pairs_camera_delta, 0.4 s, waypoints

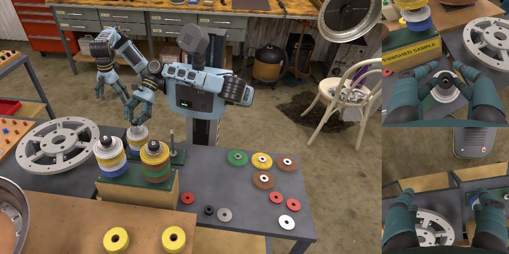R -346 -136 1085, 0 74 67, 96 20 -21, 112, tips 19 -66 131, 19 66 131, -19 66 131, -19 -66 131. L -225 -30 961, -42 91 -6, -84 -36 40, 23, tips 19 20 131, 19 -20 131, -19 -21 131, -19 22 131. Base. Camera 1610, 1 -74 -67

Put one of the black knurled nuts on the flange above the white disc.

R: position x=+0 y=+0 z=+0 rotation rx=+0.0 ry=+0.0 rz=+0.0 | L: position x=+1 y=+9 z=+10 grip=+1 thumb thumb_x=+0 thumb_y=+0 thumb_z=+0 index index_x=+0 index_y=-1 index_z=+1 middle middle_x=+0 middle_y=+12 middle_z=-3 ring ring_x=+0 ring_y=-12 ring_z=-3 | base forward=+0 left=+0 turn_left=+0.0
